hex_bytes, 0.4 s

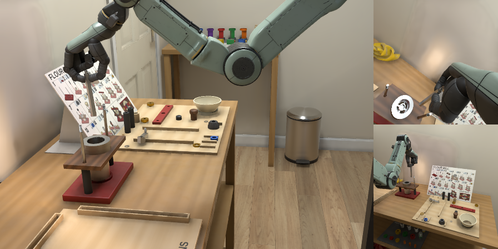R -275 303 1121, -1 100 0, -99 -1 17, 0, tips 22 42 128, 24 68 131, 8 54 75, -13 51 67. Base. Camera 582, -1 36 93, 100 3 0

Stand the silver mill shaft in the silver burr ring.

9E671A9797F27F87EBFFF800800800800800800800800800800800800800800800
